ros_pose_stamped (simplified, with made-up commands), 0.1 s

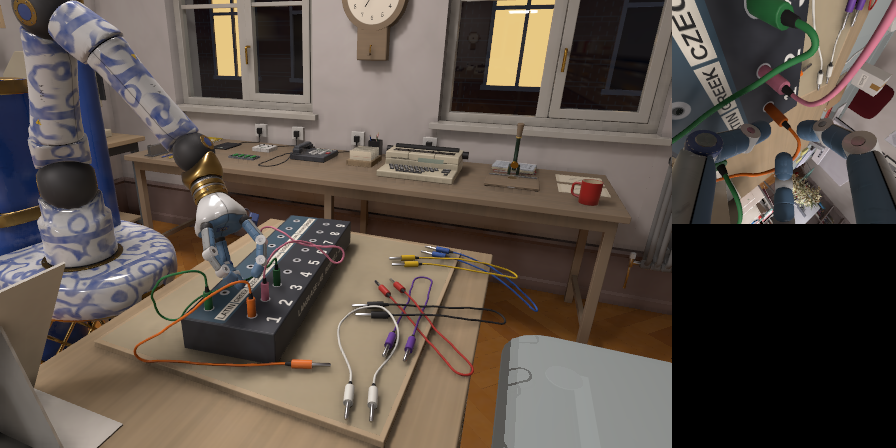R 532 -14 132, 66 -32 -68, 61 -30 73, 29, tips 0 -23 147, 19 11 146, -20 11 146. Base. Camera 983 -508 478, -45 81 -36, 87 49 1
pose: {position: {x: 0.5320, y: -0.0145, z: 0.1321}, orientation: {x: 0.776, y: 0.487, z: 0.213, w: 0.339}}
gripper: {position: 0.0292}
thumb: {thumb_x: 0.0000, thumb_y: -0.0225, thumb_z: 0.1465}
index: {index_x: 0.0193, index_y: 0.0112, index_z: 0.1465}
middle: {middle_x: -0.0200, middle_y: 0.0113, middle_z: 0.1464}
base: {forward: 0.0000, left: 0.0000, turn_left: 0.000}

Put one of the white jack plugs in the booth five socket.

pose: {position: {x: 0.5136, y: -0.0050, z: 0.1509}, orientation: {x: 0.777, y: 0.487, z: 0.212, w: 0.338}}
gripper: {position: 0.0286}
thumb: {thumb_x: 0.0000, thumb_y: -0.0220, thumb_z: 0.1473}
index: {index_x: 0.0189, index_y: 0.0110, index_z: 0.1464}
middle: {middle_x: -0.0195, middle_y: 0.0109, middle_z: 0.1462}
base: {forward: -0.0001, left: 0.0001, turn_left: 0.000}
